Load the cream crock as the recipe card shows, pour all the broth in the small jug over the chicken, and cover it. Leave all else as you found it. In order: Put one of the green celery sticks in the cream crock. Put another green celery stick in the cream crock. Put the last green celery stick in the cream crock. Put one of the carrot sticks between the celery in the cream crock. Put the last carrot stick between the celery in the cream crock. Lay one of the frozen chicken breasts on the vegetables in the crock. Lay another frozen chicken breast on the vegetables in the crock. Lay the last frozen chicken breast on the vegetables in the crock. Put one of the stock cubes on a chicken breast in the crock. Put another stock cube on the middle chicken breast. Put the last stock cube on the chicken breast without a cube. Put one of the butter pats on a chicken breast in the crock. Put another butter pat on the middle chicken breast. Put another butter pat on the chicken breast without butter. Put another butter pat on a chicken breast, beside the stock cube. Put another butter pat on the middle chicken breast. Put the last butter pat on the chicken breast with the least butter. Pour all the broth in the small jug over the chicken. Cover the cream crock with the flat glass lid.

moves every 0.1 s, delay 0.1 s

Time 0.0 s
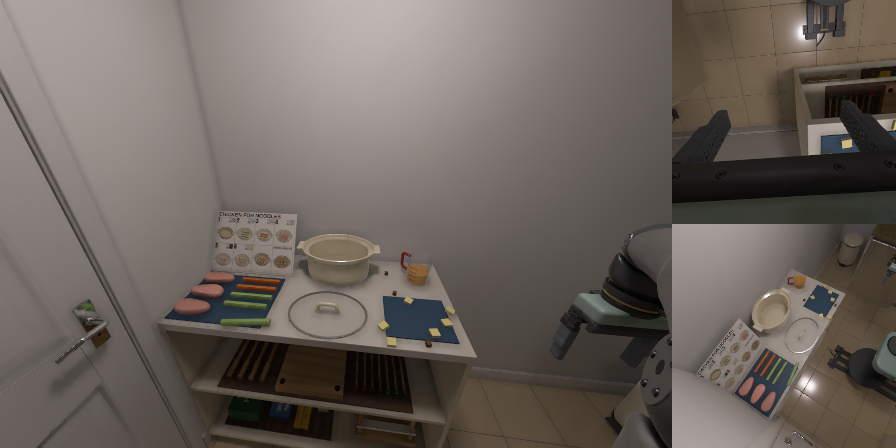C524 R619597321500600500401500512110e552526261 E507524

hold
E492509
E474530
E457551
E452556
E466541
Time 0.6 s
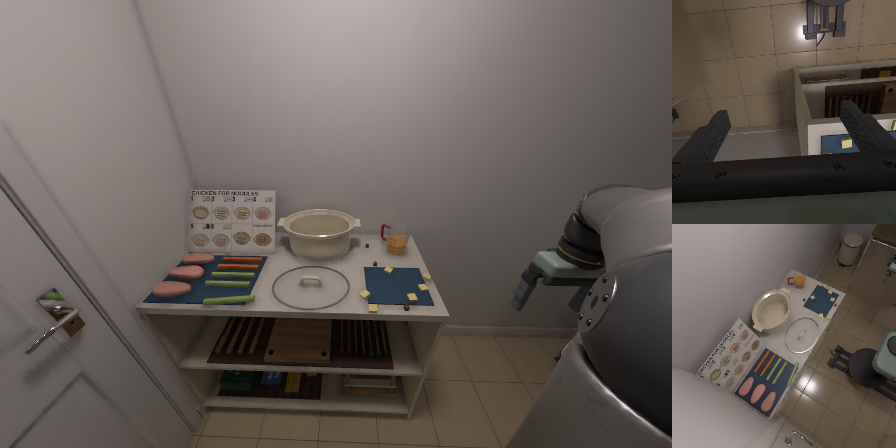C532 R607593335500600500400500500110e547523268 E500532

hold
hold
hold
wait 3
B500500501
B504500507
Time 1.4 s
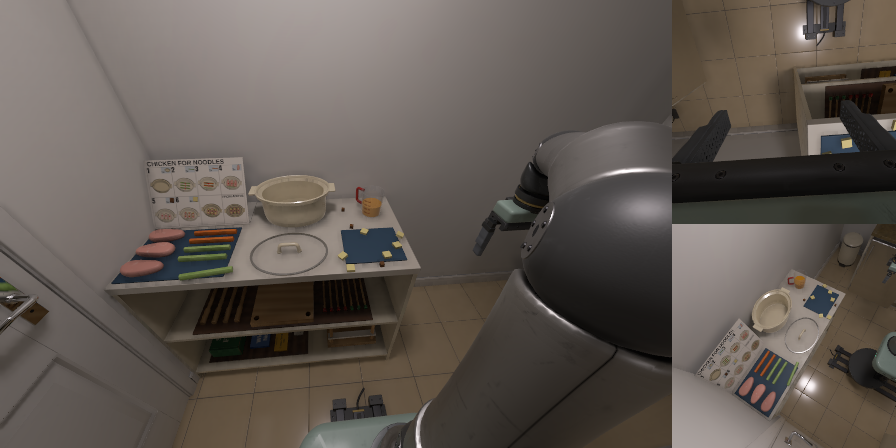C538 R598591345500600500400500492110e543521274 E495538

B510500518
B517500531
B523499543
B529498554
B533497562
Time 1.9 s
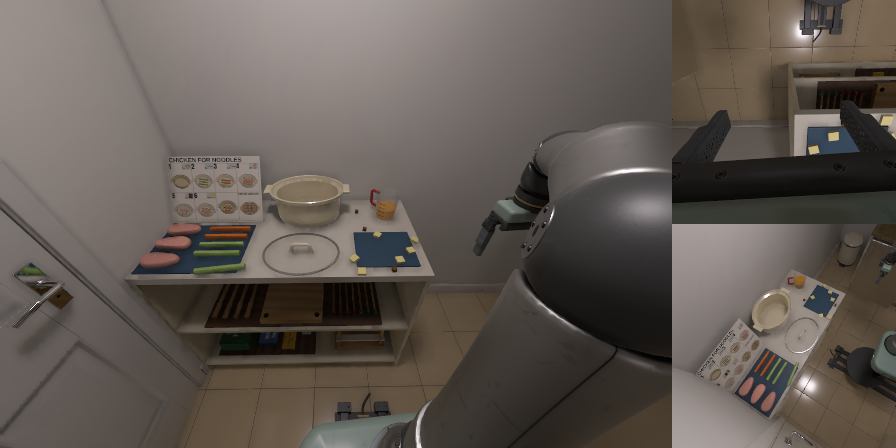C538 R598591345500600500400500491110e543521274 E495538

B535495568
B536494571
B536492573
B534489573
B531488569
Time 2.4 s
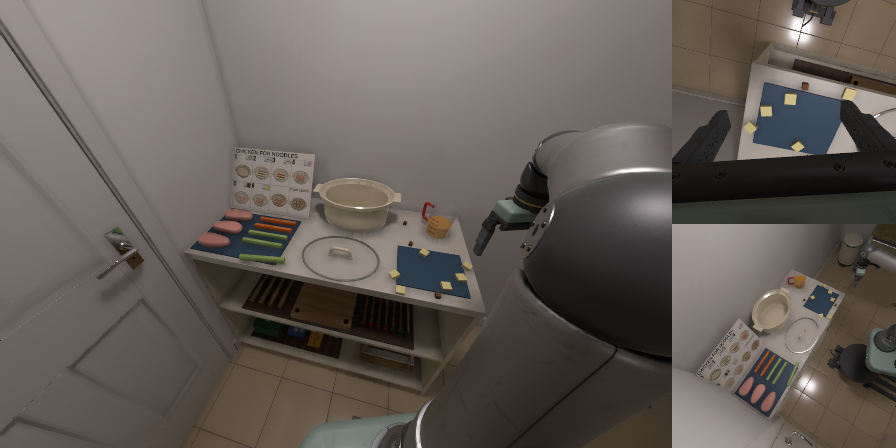C538 R598591345500600500400500492110e543521276 E495538

B528488563
B523488556
B516491547
B506497536
B500500523
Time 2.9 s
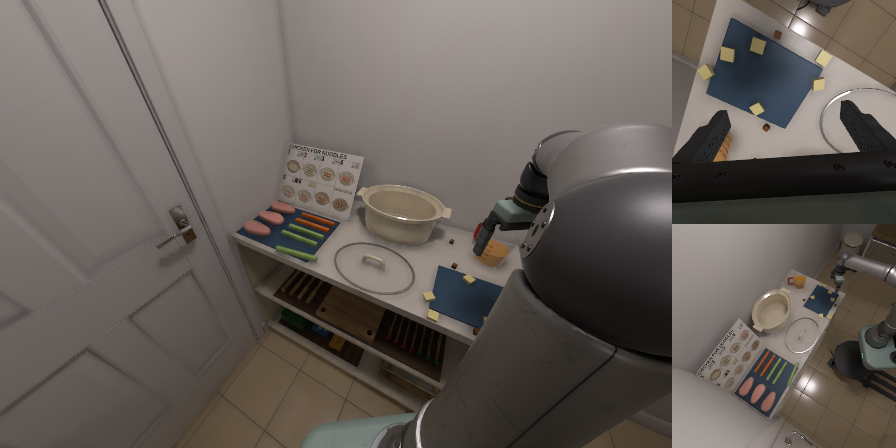C538 R597591345500600500400500491110e543521275 E495538

B498501510
hold
hold
hold
hold
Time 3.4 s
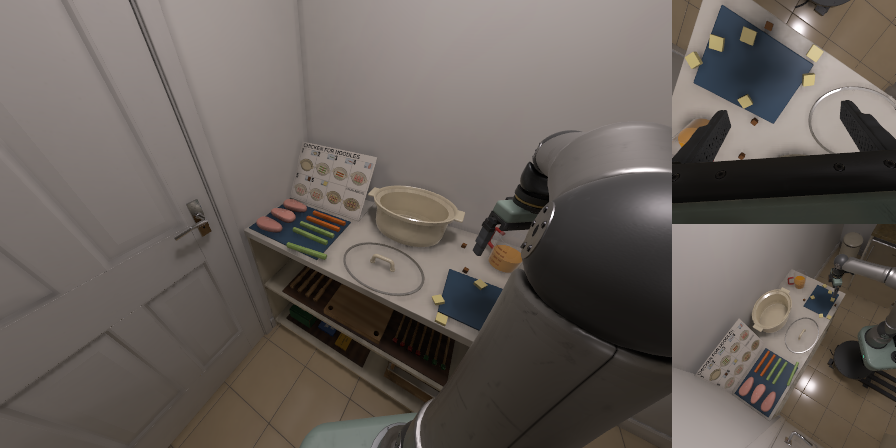C538 R598591345500600500400500492110e543521274 E495538

R500502500
R500507500e500507500
R500515500e500516500
R500519500e500521500
R500518500e500519500
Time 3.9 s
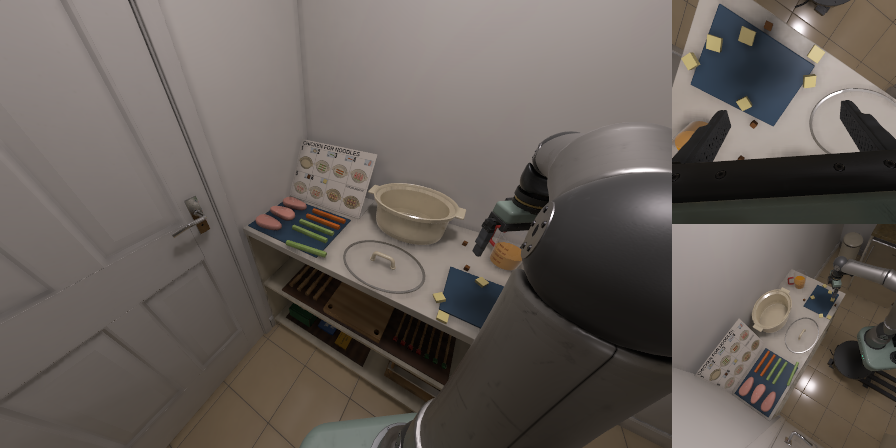C538 R598592345500600500400500492110e543520274 E495538

R500512500e500513500
hold
hold
hold
hold
